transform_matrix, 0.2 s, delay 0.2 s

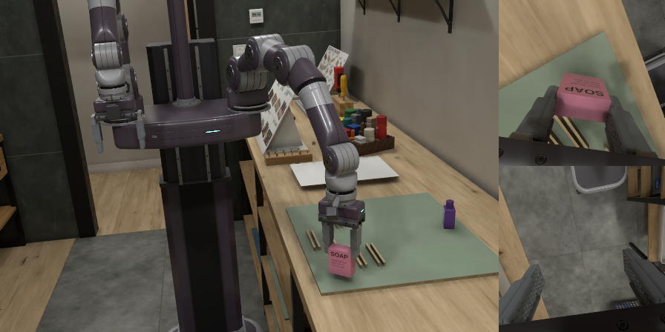R 308 -166 316, 0 0 -100, 0 100 0, 94. L 553 335 86, 1 0 -100, -63 -77 -1, 55. Base. Camera 1622 39 705, -94 8 -34, 11 99 -7
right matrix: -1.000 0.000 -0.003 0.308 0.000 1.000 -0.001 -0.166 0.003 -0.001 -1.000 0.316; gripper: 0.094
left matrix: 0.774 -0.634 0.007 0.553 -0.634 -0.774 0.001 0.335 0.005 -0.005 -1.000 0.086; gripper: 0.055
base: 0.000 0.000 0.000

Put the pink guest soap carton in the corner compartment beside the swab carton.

right matrix: -1.000 0.000 0.000 0.307 0.000 1.000 -0.001 -0.166 0.000 -0.001 -1.000 0.316
left matrix: 0.774 -0.633 0.001 0.485 -0.633 -0.774 -0.001 0.358 0.002 0.000 -1.000 0.133; gripper: 0.049
